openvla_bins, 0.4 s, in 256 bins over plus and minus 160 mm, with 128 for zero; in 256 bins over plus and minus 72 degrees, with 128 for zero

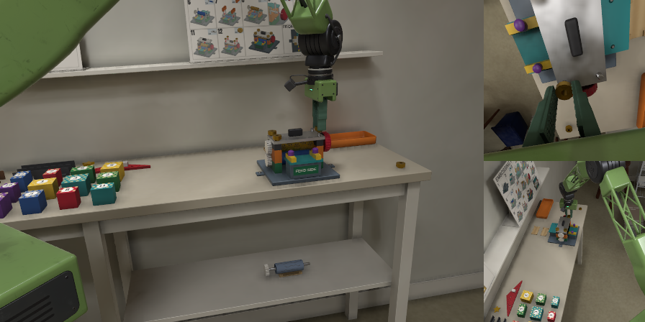R 215 -86 1042, 5 95 32, -18 -30 94, 23. Base. Camera 382, -5 -95 -32

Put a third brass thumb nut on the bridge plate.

129 134 130 128 128 128 0 128 128 128
